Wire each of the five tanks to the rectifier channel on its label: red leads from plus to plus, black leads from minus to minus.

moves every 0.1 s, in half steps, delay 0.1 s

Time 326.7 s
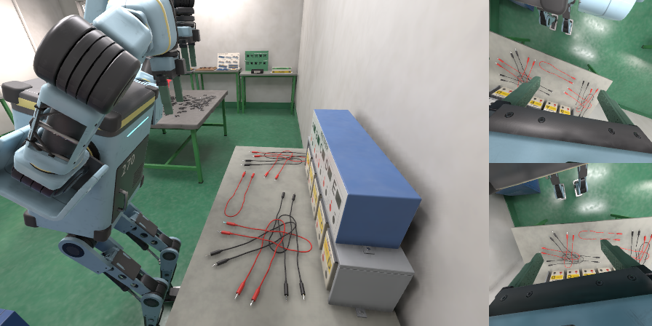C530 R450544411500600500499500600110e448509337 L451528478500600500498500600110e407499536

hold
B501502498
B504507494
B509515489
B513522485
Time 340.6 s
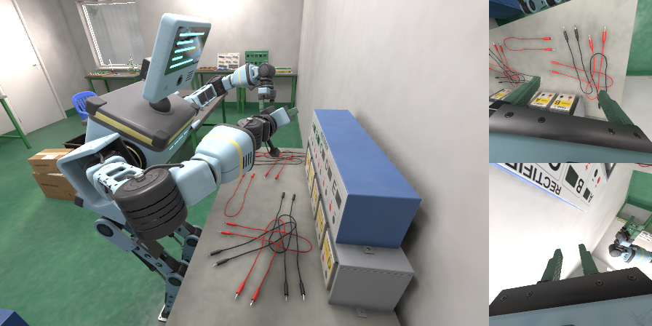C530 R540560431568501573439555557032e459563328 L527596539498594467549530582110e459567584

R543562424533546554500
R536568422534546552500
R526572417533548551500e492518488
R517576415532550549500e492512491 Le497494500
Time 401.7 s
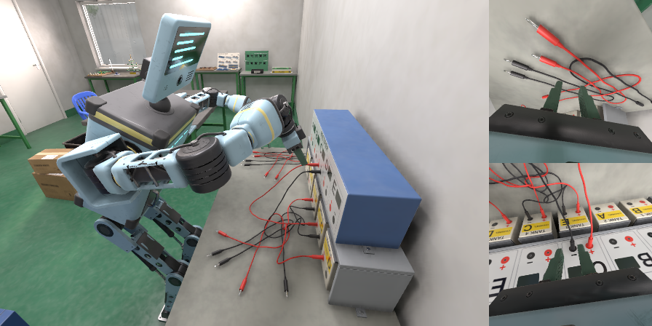C530 R549597420551586503501496600027e477560356 L527648545515586450596500528032e446583591

R437502386509490513500e432516390 L500502500
R435500387507490515500e424516399
R435500387509488516500
R435498384507488515500
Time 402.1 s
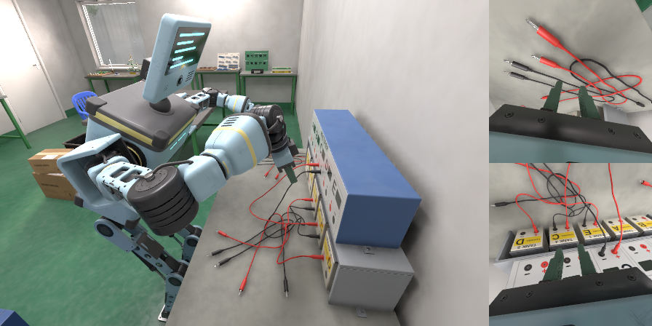C530 R533597392540591514493488599027e463563332 L527649545515586450596500527032e446583591

R435500384507488515500
R435500384507488515500e418518441
R435500384507488515500e417514450
R437498386506488516500
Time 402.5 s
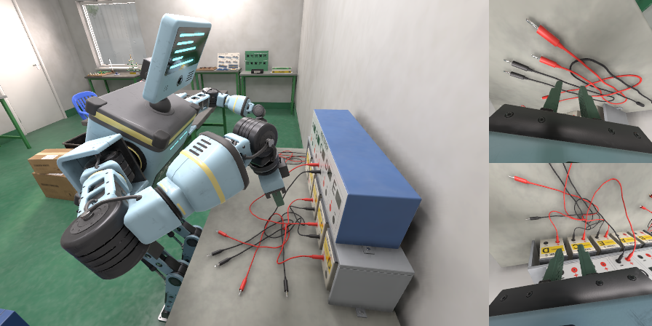C530 R519597367528593523485481597027e445569316 L527648545515586450596499527032e446583591

R435500387506488516500
R436500389507488515500
R439498392506488513500
R452498413503490513500
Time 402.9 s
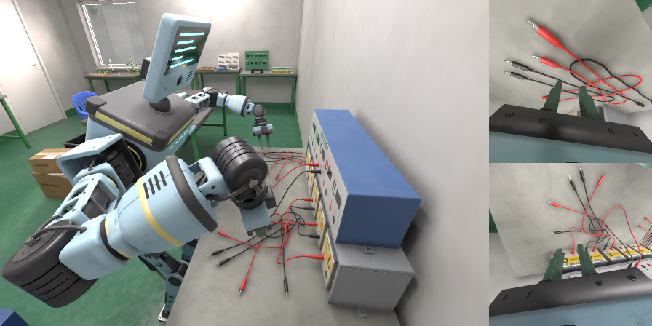C530 R505596342516594530479473594027e429573308 L527648545515586450596499527032e446583591

R465500438502492509500
R480502462501494504500
R492502481500498503500
R496500493500500503500
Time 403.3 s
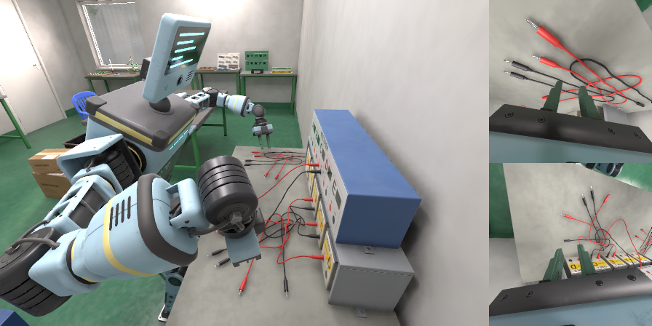C530 R498596330509594533475470592027e422574306 L527648545515586450596499527032e446583591

hold
R500500500
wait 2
L497514500498486501492
L496530498500474503500
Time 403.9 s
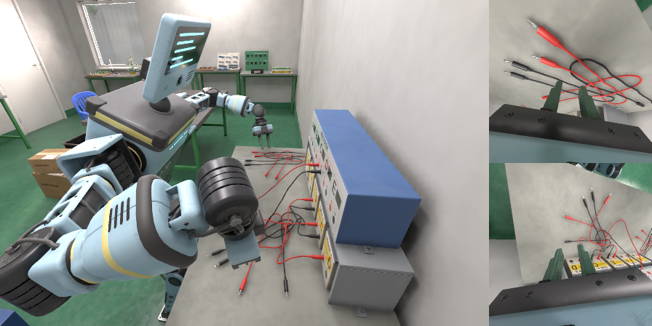C530 R497596329508594533475470592027e422574306 L527648545515586451596499527032e446583591

L494540500501474502500
L497542500500478500500
L497538500
L498528501500496500500
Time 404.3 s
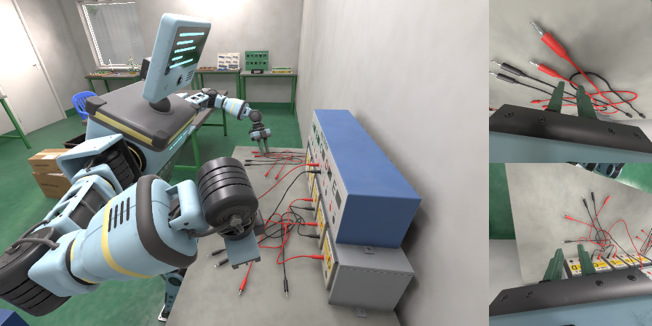C530 R497596329508594533475470592027e422574306 L526656545523586454589500545024e444584592

L500516500
L499510498500500500476
hold
hold
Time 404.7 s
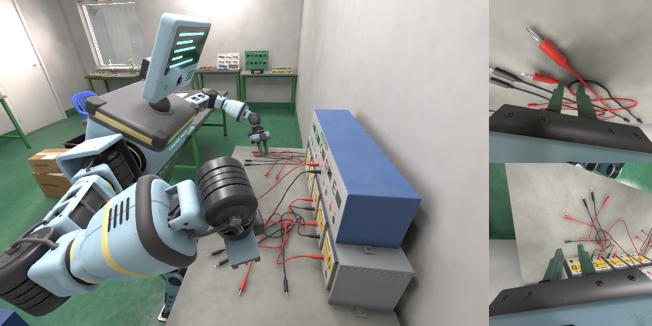C530 R497596329508594533475470592027e422574306 L526659545524586454589500547021e444585592

hold
hold
hold
L477496504501494502500
